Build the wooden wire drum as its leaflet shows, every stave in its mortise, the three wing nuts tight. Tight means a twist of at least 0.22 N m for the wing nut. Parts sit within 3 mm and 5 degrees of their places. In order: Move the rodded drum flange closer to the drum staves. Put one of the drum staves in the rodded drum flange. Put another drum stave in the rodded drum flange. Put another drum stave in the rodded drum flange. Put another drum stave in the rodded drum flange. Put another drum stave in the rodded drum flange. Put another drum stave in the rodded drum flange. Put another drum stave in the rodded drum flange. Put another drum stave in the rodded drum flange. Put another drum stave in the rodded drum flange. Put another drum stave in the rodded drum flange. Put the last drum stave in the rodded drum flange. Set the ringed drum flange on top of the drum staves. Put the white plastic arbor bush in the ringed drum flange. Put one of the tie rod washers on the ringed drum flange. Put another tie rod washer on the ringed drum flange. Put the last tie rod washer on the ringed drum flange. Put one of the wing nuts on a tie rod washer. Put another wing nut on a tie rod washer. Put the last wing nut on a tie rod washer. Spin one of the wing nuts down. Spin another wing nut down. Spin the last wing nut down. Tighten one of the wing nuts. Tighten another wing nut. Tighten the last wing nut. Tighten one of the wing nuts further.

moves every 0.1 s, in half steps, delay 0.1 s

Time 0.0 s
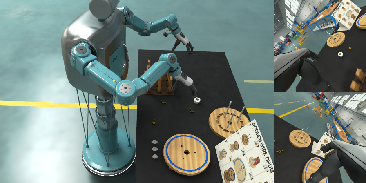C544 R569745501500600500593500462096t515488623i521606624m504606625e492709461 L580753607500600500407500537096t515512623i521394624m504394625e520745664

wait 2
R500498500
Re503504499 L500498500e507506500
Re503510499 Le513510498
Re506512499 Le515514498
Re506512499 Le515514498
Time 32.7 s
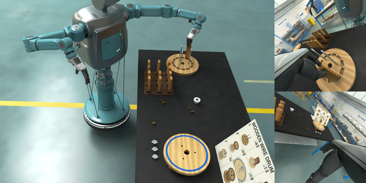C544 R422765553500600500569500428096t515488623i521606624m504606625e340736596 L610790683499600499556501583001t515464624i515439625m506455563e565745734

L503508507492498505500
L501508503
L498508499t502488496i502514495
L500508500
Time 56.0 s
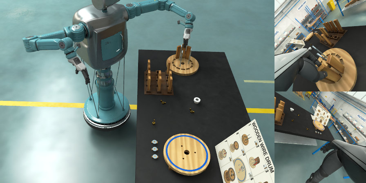C544 R422765553500600500569500428096t515488623i521606624m504606625e340736596 L602794685501600495516504599004t517468624i516444626m507455562e556741758

L500508500
L499508502
L501510503
L502510501
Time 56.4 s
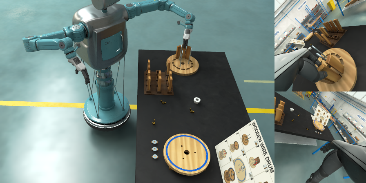C544 R422765553500600500569500428096t515488623i521606624m504606625e340736596 L602795685502600495516505599004t517468624i517444626m507455562e556741758

hold
hold
L501510503
hold
L501502503
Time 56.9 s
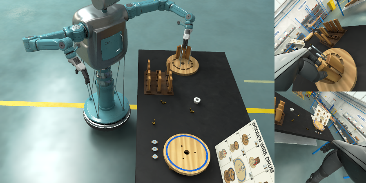C544 R422765553500600500569500428096t515488623i521606624m504606625e340736596 L602795685502600495516505599004t517469624i517444626m507455562e556741758

L501492503
L502486501
hold
hold
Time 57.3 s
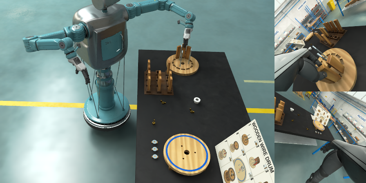C544 R422765553500600500569500428096t515488623i521606624m504606625e340736596 L602793686501600495516504599004t515469624i517444626m507455562e556741758

hold
L500500500
hold
L500500500499496502500
L498500499499490502500
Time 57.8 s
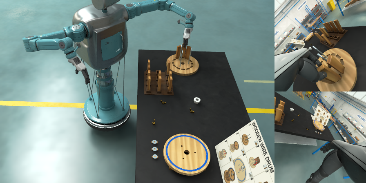C544 R422765553500600500569500428096t515488623i521606624m504606625e340736596 L602793686501600495516504599004t515469624i517444626m507455562e556740758

L498500499499484502500t502485495
L498500499499480502500
L500500500499480502500
L498500499499482502500
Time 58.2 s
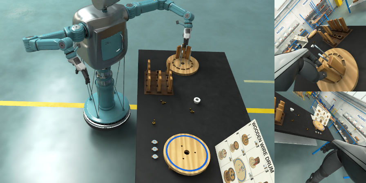C544 R422765553500600500569500428096t515488623i521606624m504606625e340736596 L602793685500600495504505600004t515469624i517444626m507455562e555741760

L499502497499484502500
L500502500500488500500
L500504500500494500500
L500506500t503485496
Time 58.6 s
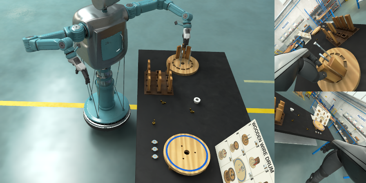C544 R422765553500600500569500428096t515488623i521606624m504606625e340736596 L602794685500600494494506600004t515469624i517444626m507455562e553741762

L500508500
L500506500
L500506500
L500506500
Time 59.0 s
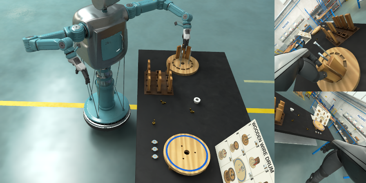C544 R422765553500600500569500428096t515488623i521606624m504606625e340736596 L602795685500600494494506600004t516469624i517444626m507455562e553741762

L500508500
L500506500
L500504500
hold
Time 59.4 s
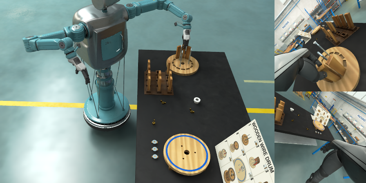C544 R422765553500600500569500428096t515488623i521606624m504606625e340736596 L602796685500600494494506600004t515469624i517444626m507455562e554741762

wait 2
L500506500
L500510500
hold
L500504500
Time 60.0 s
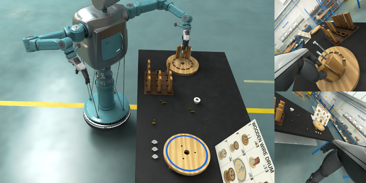C544 R422765553500600500569500428096t515488623i521606624m504606625e340736596 L602797685500600494494506600004t515469624i517444626m507455562e554741762

Lt503485495i501514495
hold
hold
L500500500
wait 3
Lt502491498i501509497
L500502500t500498500i500502500
L500504500t500501500i500499500
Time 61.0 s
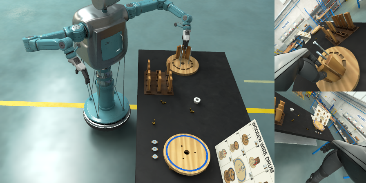C544 R422765553500600500569500428096t515488623i521606624m504606625e340736596 L602797685500600494494506600005t515469624i516444626m507455562e554741762

Lt500501500i500499500
Lt500502499i500498499
Lt501502500i500497500
Lt501507500i499489499m500501503
